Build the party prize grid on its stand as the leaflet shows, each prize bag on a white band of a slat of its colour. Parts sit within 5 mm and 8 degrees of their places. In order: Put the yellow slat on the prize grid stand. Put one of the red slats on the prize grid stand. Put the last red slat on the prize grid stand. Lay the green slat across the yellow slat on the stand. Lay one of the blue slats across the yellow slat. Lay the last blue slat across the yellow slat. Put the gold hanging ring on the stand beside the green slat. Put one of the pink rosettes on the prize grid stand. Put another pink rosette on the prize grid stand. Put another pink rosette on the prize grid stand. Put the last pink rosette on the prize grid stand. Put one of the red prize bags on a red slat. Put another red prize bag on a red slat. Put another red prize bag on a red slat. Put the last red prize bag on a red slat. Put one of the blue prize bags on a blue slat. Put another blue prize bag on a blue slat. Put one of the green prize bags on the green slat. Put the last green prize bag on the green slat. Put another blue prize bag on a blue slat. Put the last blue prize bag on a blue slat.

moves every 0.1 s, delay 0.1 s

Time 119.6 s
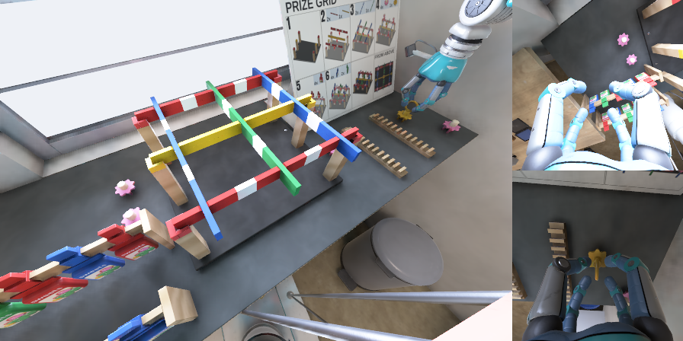C554 R613580362500600500598500483030t500480623i522500624m500523623r479500624e616480305 L408526279500600500570500572048t500531623i531500623m500469623r469500623e362470222 E480554

R500511500t500506500i494500500m500495500r506500500
R501507500t500506500i494500500m500495500r506500500
R500505499t500506500i494500500m500495500r506500500
Rt500506500i494500500m500495500r507500500
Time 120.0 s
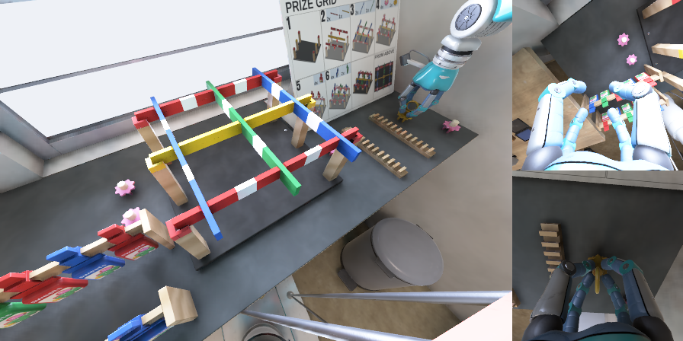C554 R613584362500600500598500483017t500487624i515500624m500518623r485500624e614485305 L408526279500600500570500572048t500531623i531500623m500469623r469500623e362470222 E480554

R500500499t500506499i494500499m500495500r507500499
Rt500503498i494500497m500495498r506500497
Rt500509494i485500491m500486492r515500491
Rt500515490i477500485m500478486r523500484
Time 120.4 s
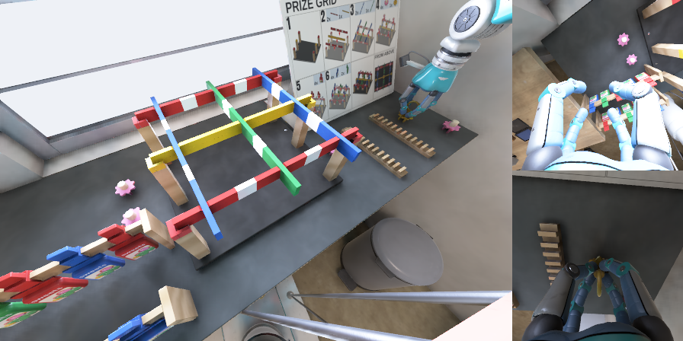C554 R613585362500600500598500483012t500490624i512500624m500515624r488500624e614485305 L408526279500600500570500572048t500531623i531500623m500469623r469500623e362470222 E480554

Rt500516489i476500483m500476484r525500482
Rt500515490i476500484m500476485r524500483
Rr523500484
R500497500t500514491
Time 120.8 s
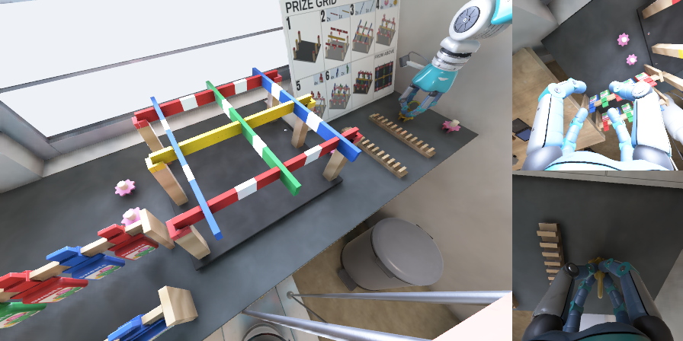C554 R613585362500600500598500483009t500492622i511500623m500515623r489500623e614485305 L408526279500600500570500572048t500531623i531500623m500469623r469500623e362470222 E480554

R500490500
R500480499e506481500
R499468498500499500500
R494459497500498500500
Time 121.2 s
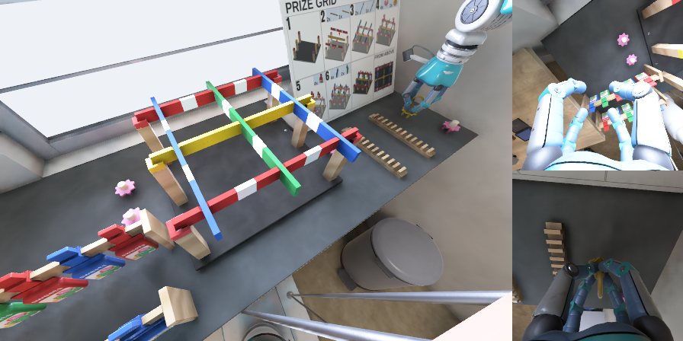C554 R613580362500600500599500483009t500492622i511500623m500515623r489500623e615482305 L408526279500600500570500572048t500531623i531500623m500469623r469500623e362470222 E480554

R482457491500493500500
R468460486500488500500
R456469481500484500500
R449478478500481501500
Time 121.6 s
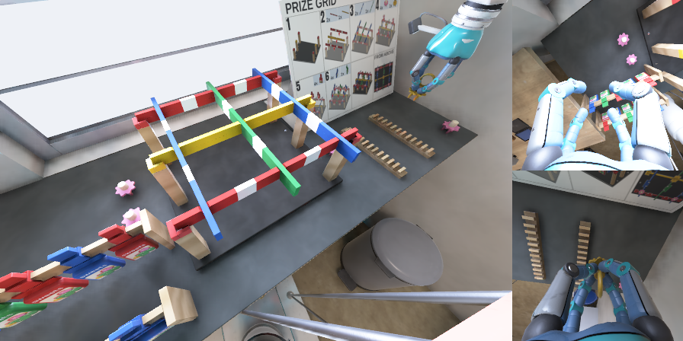C554 R603563358501600501600499496009t500492622i511500623m500515623r489500623e621467303 L408526279500600500570500572048t500531623i531500623m500469623r469500623e362470222 E480554

R447483477499480501500
R446484477499480500500
R446484477500480500500
R446484477500481500500e486493511
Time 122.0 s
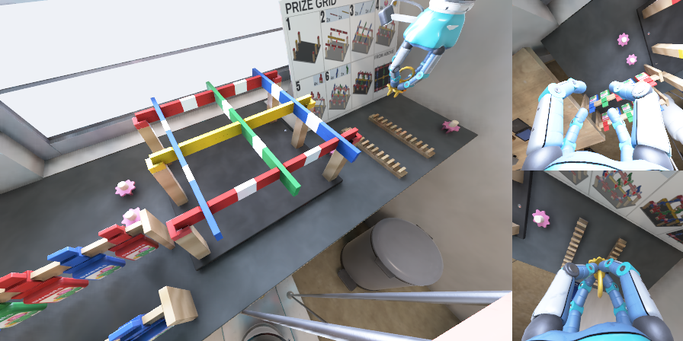C554 R579556349500600500597500525009t500492622i511500623m500515623r489500623e620461303 L408526279500600500570500572048t500531623i531500623m500469623r469500623e362470222 E480554

R447484477500481500500e483493513
R447484477500480501500e479497515
R448483477499480501500i477501484m500476484r523501484e475496516
R448483477499481500500i477501484r523501484e472497517
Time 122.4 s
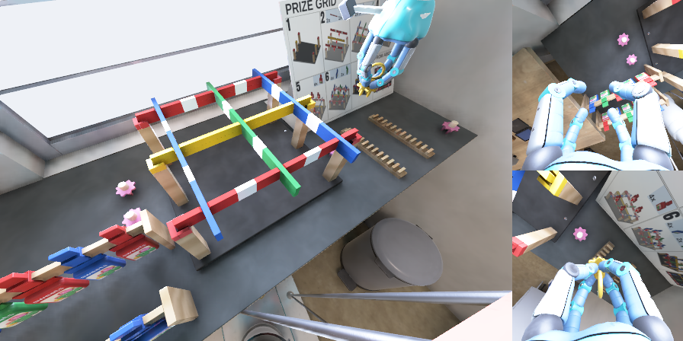C554 R556549340500600500585500552009t500492622i511500623m500515623r489500623e613459309 L408526279500600500570500572048t500531623i531500623m500469623r469500623e362470222 E480554

R447483478500481500500t500514492i477501485r523501484
R447483478500480501500i477501485r523501484
R448485477500480500500i477502485r523502484
R447484478500481500500i477502484r524502484
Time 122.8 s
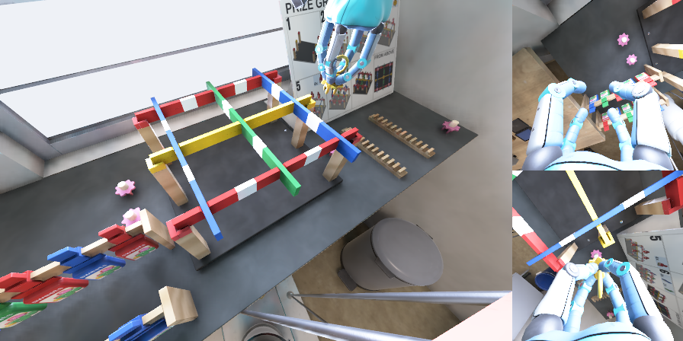C554 R532542330499600500566500575009t500492622i511500623m500515623r489500623e600458316 L408526279500600500570500572048t500531623i531500623m500469623r469500623e362470222 E480554

R447483478500481501500i477502484r524502484
R448483478500480501500i477502485r523502484e454495509
R448485478500480500500i477502485r523502484
R450489478500482500500i477502485r523502484
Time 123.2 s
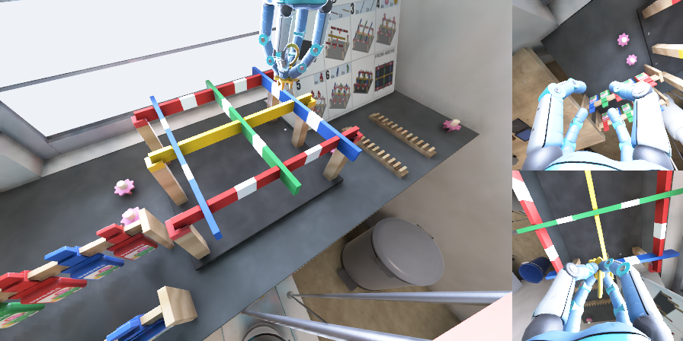C554 R509535321500600500541500591009t500492622i511500623m500515623r489500623e580456322 L408525279500600500570500572048t500531623i531500623m500469623r469500623e362469222 E480554

R460503483500486501500i477502485r523502484
R474519489500490501500i477502485r523502484
R488523494i477502485r523502484
R497518498i477502485r523502484
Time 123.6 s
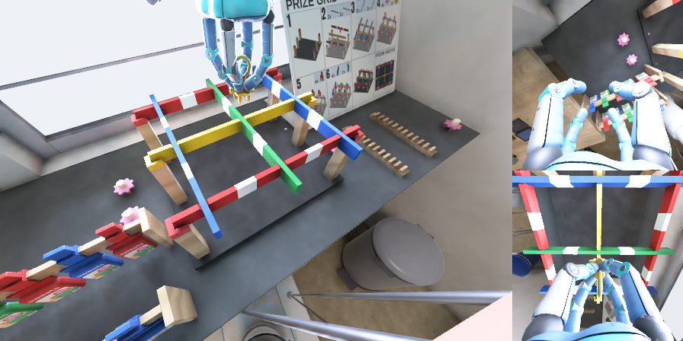C554 R493538315499600500523500597009t500492622i511500623m500515623r489500623e563459323 L408525279500600500570500572048t500531623i531500623m500469623r469500623e362469222 E480554

R500510499i477502485r523502484
Ri477502485r523502484
Ri477502485r523502484
R501499500i477502485r523502484
Ri477502485r523502484
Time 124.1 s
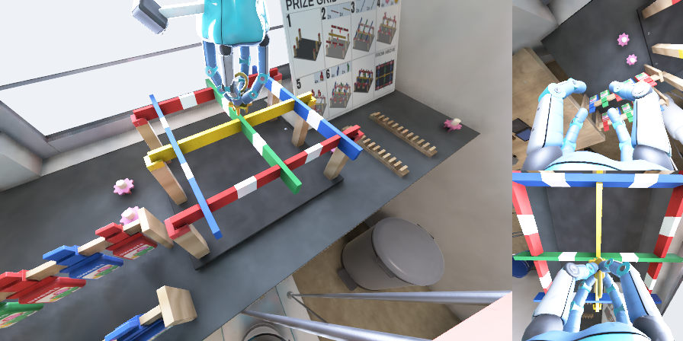C554 R493542315499600500523500597009t500492622i511500623m500515623r489500623e561462323 L408525279500600500570500572048t500531623i531500623m500469623r469500623e362469222 E480554

Ri477502485r523502484
Ri477502485r523502484
Ri477503485m500475484r523502484
R500499499i477503485r523503484
R500501499500500499500i477503485r523503484
R500503498i477503485r523503484
R501504498500500499500i477503485r523503484
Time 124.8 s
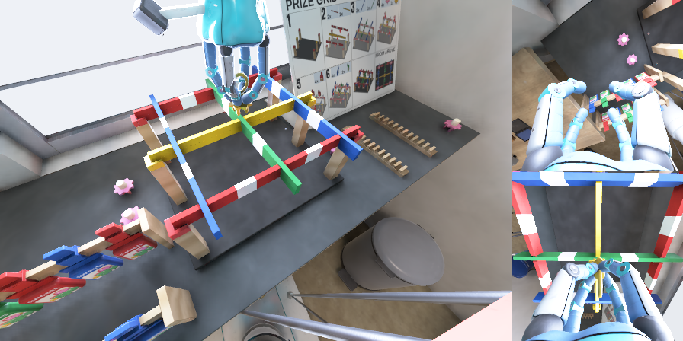C554 R493543315499600500523500597009t500492622i511500623m500515623r489500623e561463323 L408525279500600500570500572048t500531623i531500623m500469623r469500623e362469222 E480554

R501505499500500499500i477503485r523503484
R501505499i477503485r523503484
R500504498t500513492i477503485r523503484
R500504499i477503485r523503484
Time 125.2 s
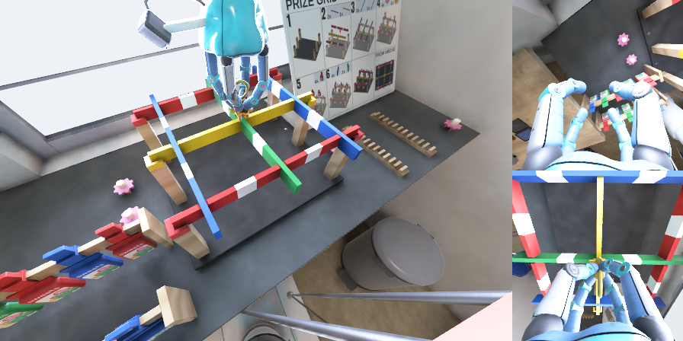C554 R493545315501600500523500597009t500492622i511500623m500515623r489500623e560464323 L408525279500600500570500572048t500531623i531500623m500469623r469500623e362469222 E480554

R500504499i477503485r523503484
R500504499i477503485r523503484
R500504500500501500500i477503485r523503484
R500505500i477503485m500475483r523503484
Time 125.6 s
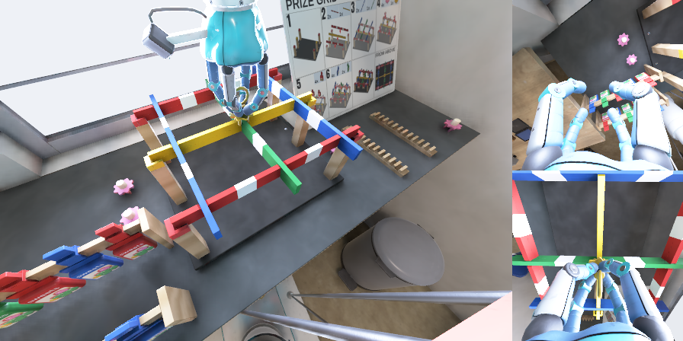C554 R493548314501600500523500597009t500492622i511500623m500515623r489500623e560466323 L408525279500600500570500572048t500531623i531500623m500469623r469500623e362469222 E480554

R500505499i477503485r523503484
R500504499i477503485r523503484
R501502499i477503485r523503484
R500499499i477503485r523503484
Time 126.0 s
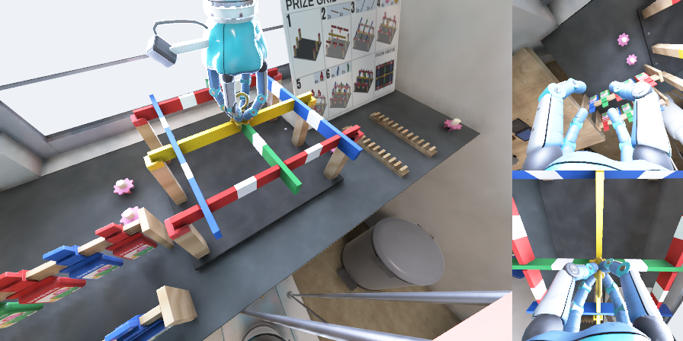C554 R493550315501600500524500597009t500492623i511500623m500514622r489500623e559467323 L408525279500600500570500572048t500531623i531500623m500469623r469500623e362469222 E480554

Ri477503485r523503484
Ri477503485r523503484
R501499499i477503485r523503484
Ri477503485r523503484
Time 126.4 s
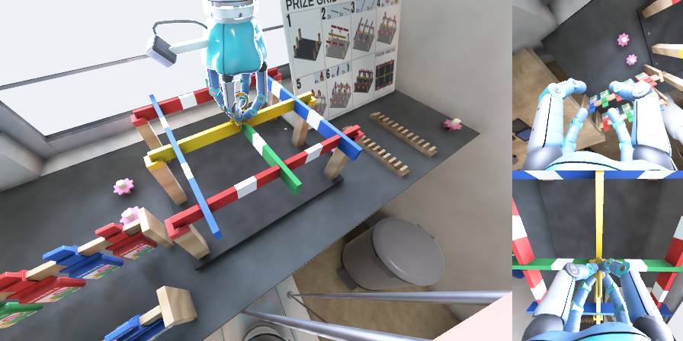C554 R493550315501600500524500597009t500492623i511500623m500514622r489500623e559467323 L408525279500600500570500572048t500531623i531500623m500469623r469500623e362469222 E480554

Ri477503485r523503484
Rt500510494i482502490m500481489r518502489
Rt500504498i494501497m500493497r507501497
Rt500499500i501500500m500501500r499500500
Rt500498500i502500500m500502500r498500500
Rt500497500i503500500m500503500r497500500
Rt500496500i504500500m500503500r496500500
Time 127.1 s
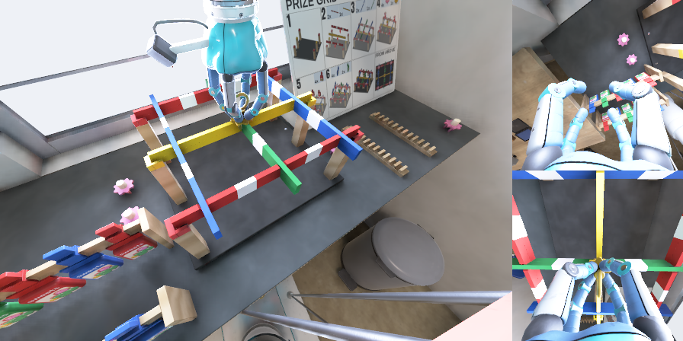C554 R493550314501600500524500597014t500489623i513500623m500517623r487500623e559467323 L408525279500600500570500572048t500531623i531500623m500469623r469500623e362469222 E480554

Rt500490500i510500500m500509500r490500500
Rt500491500i511500500r489500500
Rt500493500i510500499m500508500r490500499
Ri507500500m500506501r493500500
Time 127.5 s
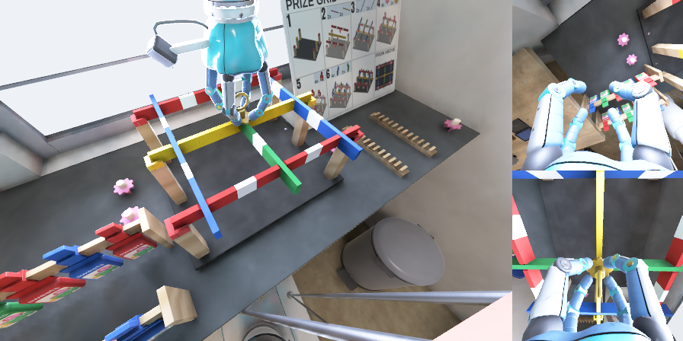C554 R493550315501600500524500597030t500480623i522500623m500524623r479500623e559467323 L408525279500600500570500572048t500531623i531500623m500469623r469500623e362469222 E480554

Ri501500500r498500500
Ri497500500m500499500r502500500
Ri496500501m500495500
R500493499t500491501i506500501m500503500r494500501
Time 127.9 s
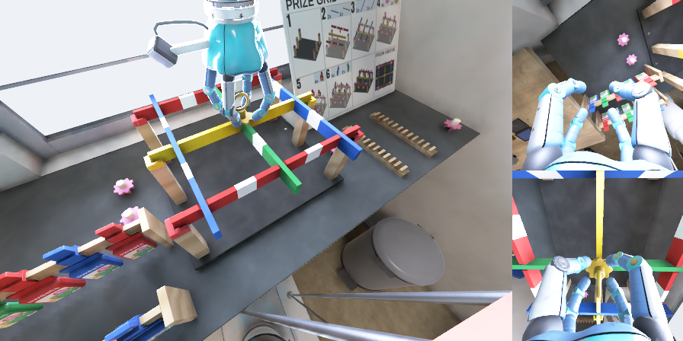C554 R493550314501600499524500597036t500478623i524500623m500527623r476500623e559467323 L408525279500600500570500572048t500531623i531500623m500469623r469500623e362469222 E480554

R500485499t500491500
R501473500i507500500
R501462500r497500500
R506458500500504500500
